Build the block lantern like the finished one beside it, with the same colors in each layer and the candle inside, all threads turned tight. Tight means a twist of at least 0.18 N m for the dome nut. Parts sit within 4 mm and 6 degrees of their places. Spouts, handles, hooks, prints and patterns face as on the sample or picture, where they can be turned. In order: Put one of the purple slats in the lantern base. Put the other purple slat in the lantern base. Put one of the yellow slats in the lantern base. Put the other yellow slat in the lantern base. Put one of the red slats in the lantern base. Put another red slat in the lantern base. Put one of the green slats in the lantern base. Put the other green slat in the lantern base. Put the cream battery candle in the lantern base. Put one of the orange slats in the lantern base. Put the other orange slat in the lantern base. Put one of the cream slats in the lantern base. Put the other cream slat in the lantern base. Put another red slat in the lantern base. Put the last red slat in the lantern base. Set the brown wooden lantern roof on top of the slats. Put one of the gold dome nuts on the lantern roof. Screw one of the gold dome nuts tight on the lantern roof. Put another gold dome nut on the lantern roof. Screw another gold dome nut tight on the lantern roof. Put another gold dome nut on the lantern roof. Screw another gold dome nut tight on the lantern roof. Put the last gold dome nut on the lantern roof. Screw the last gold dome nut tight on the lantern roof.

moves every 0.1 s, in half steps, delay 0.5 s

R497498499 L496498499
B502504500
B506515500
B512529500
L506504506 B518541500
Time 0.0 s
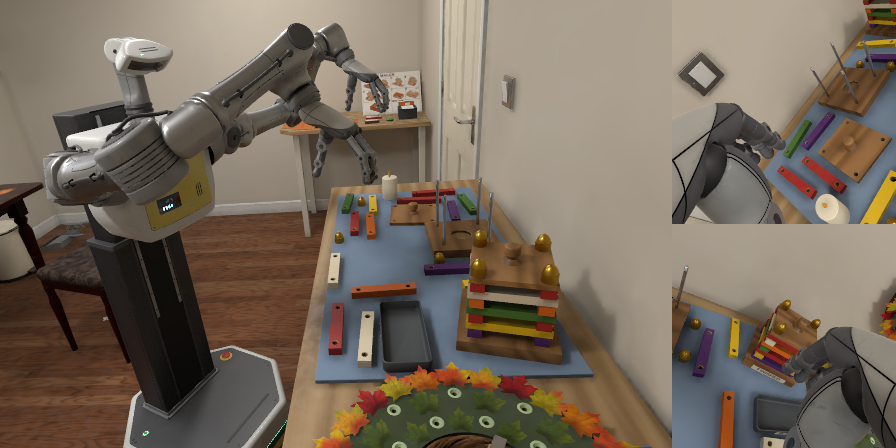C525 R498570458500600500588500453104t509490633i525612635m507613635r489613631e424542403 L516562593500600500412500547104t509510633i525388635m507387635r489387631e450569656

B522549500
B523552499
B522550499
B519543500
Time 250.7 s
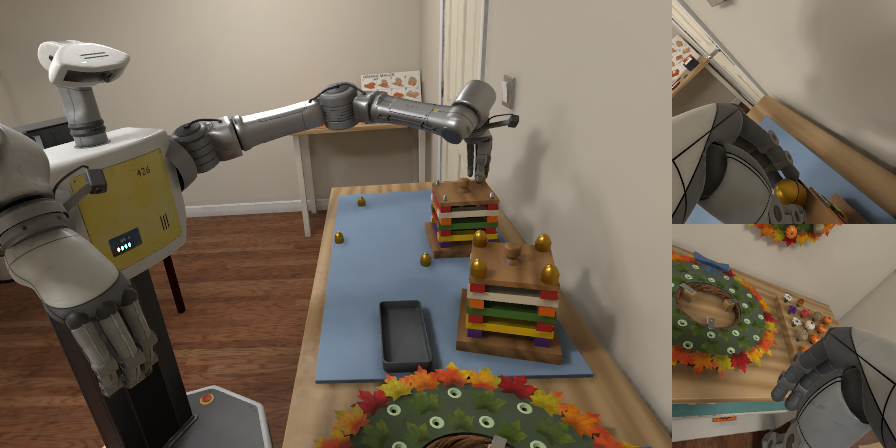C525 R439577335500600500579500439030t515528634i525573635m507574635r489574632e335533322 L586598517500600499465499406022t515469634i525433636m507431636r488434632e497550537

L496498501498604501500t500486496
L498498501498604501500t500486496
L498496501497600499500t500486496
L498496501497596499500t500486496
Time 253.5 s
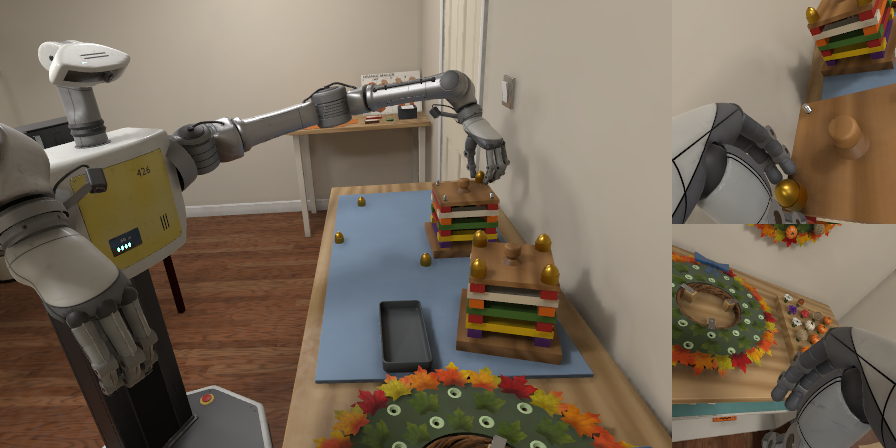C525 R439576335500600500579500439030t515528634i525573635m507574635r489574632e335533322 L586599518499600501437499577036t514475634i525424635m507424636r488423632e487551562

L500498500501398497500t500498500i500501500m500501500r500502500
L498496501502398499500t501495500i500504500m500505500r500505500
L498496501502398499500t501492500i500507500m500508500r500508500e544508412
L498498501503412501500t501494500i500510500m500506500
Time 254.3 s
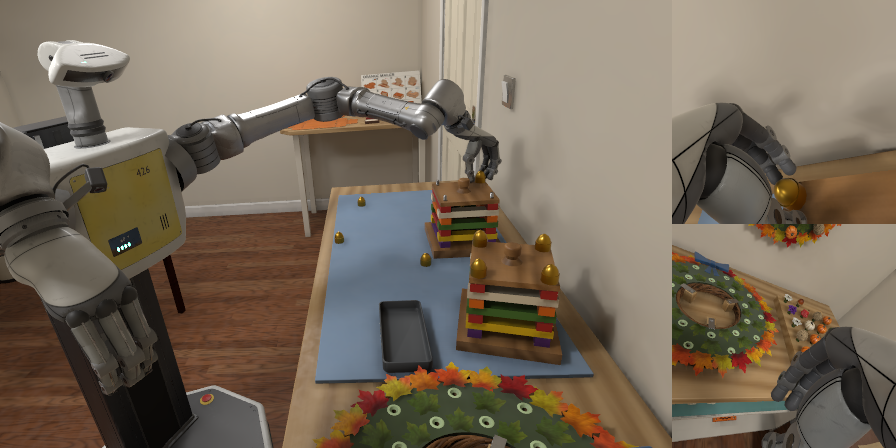C525 R439576335500600500579500439030t515528634i525573635m507574635r489574632e336533322 L586599517500600499412499452032t515473634i525425635m507425636r488425632e489548558

L496498501502540499500t502482494i499509497m499505498e485492535
L498496501500568500500t501483495
L498496501500596500500t501483495i499511497m500506498r500502500
L498496501500610500500t501483495
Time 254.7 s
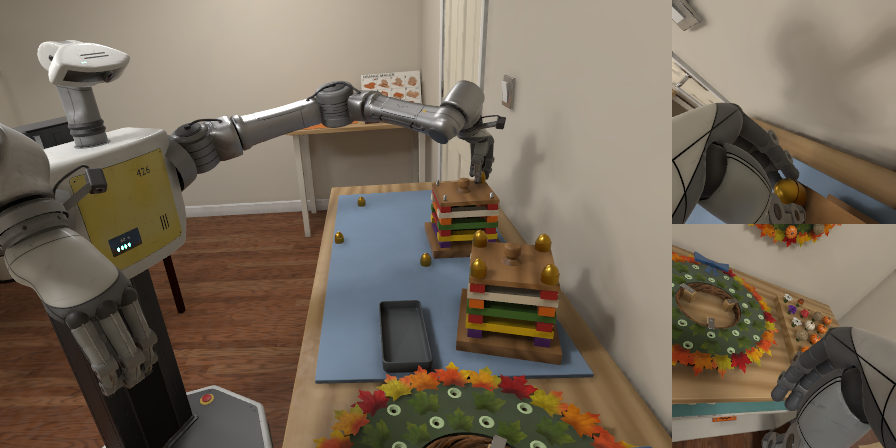C525 R439577335500600500579500439030t515528634i525573635m507574635r489574632e335533322 L586599517500600499447499415022t515469635i525431636m507431636r488435632e495550544

L498496501498612501500t501483495e465494562
L497498499498608501500t501483495
L497496499497604499500t501483495
L497496499497598499500t501483495
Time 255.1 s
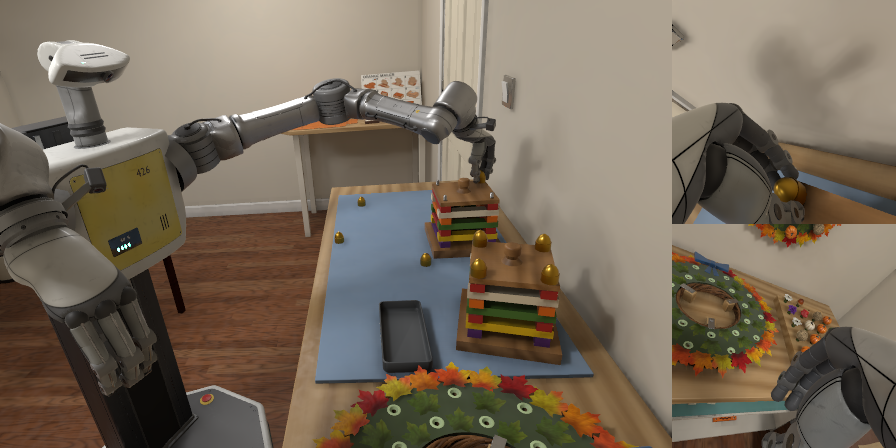C525 R438576335500600500579500439030t515528634i525573635m507574635r489574632e335533322 L586599517500600500420500440019t516467634i525432635m506432635r488436632e489548557

L499496498497594499500t501484495
L499496498500592500500t501484495i498510497
L497496497500586500500t501484495i498509497m500505498
L497496497500576500500t501488497i499507498m500503499
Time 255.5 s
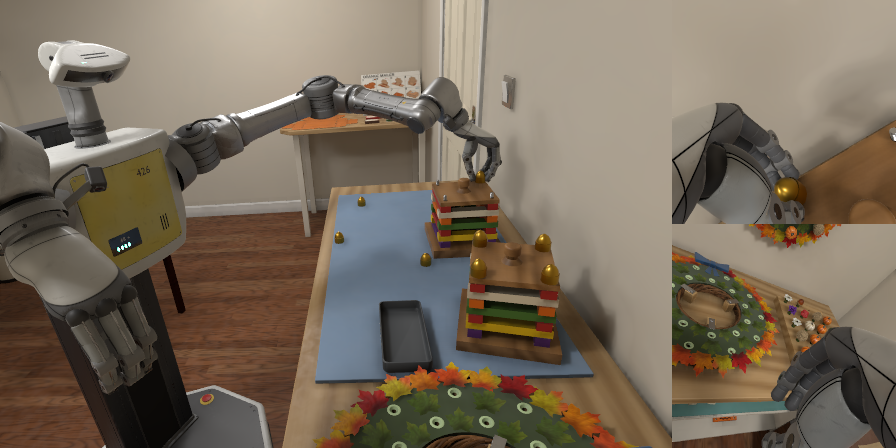C525 R438576335500600500579500439030t515528634i525573635m507574635r489574632e336533322 L586599517499600501400499507019t516467634i526432636m507432635r488438632e484547566

L495496498500552500500t500495499i500502500m500501500
L495496498500528500500t500499500i501499500m500499500
Lt500500499i500499500r500499500
Li500499500m500498500r500498500
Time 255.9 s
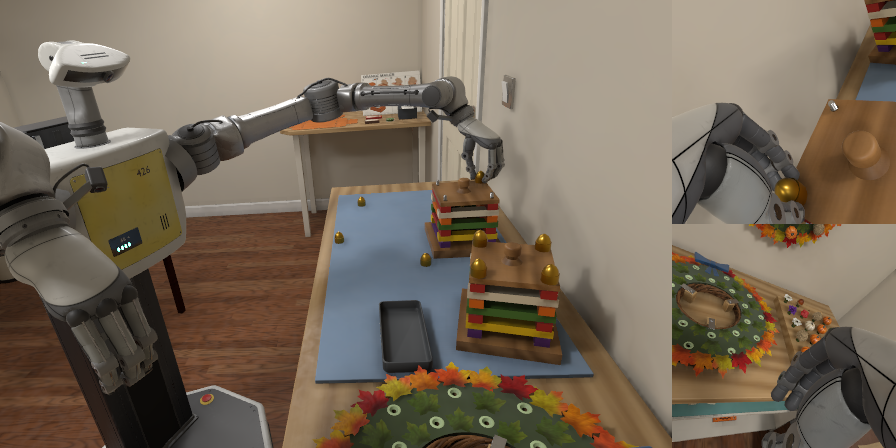C525 R439576335500600500579500439030t515528634i525573635m507574635r489574632e336533322 L586599518500600501429500571019t516467634i525433636m507433635r488438632e486551563

Lt500500499i500498500r500498500
L496498499t500501500i500496500m500497500r500496500
Lt499505500i500493500m500494500r500492500
Lt499506500i500493500m500493500r500490500
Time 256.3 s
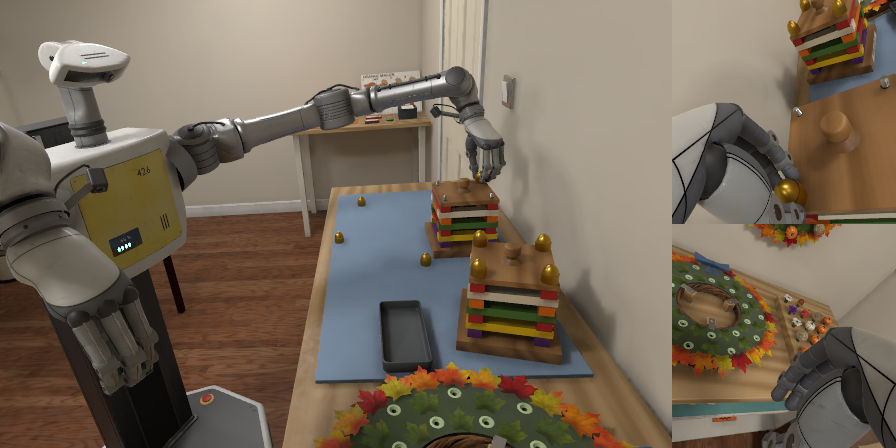C525 R439576335500600500579500439030t515528634i525573635m507574635r489574632e336533322 L586599517501600499462501593021t515469635i525432636m507433636r488438632e493554551

Lr500490500
Lt500501500i499499500
hold
L496498501500490500500t500499500
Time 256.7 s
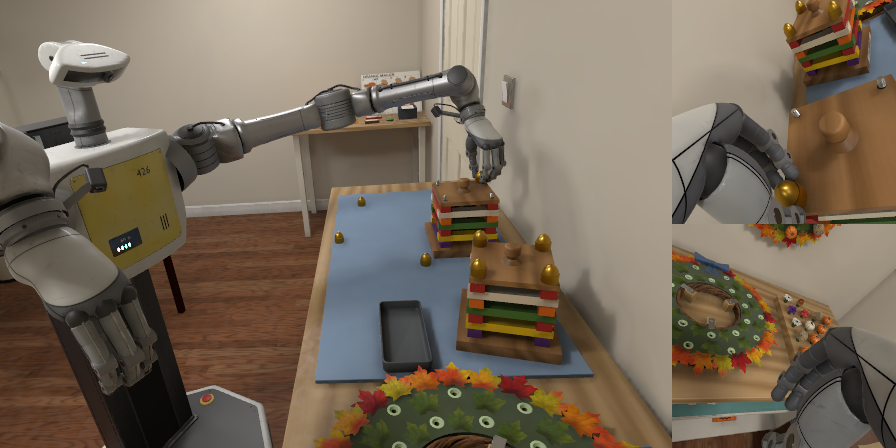C525 R439576335500600500579500439030t515528634i525573635m507574635r489574632e335533322 L586599517500600500463500593027t515471634i525429636m507429635r488434632e493554550

L496498501500474500500
L496496501500446500500
L496496501500420500500
L496498499499406498500
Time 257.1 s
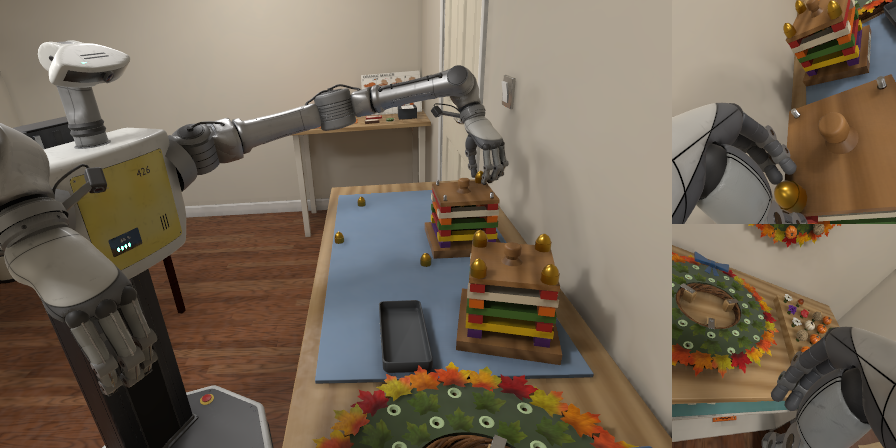C525 R439576335500600500579500439030t515528634i525573635m507574635r489574632e335533322 L586599517500600500463500593037t514476634i525423636m507423636r488423632e493554550

L497498497499404498500
L497498497499404498500
L499498498499400498500
L499498498499398498500
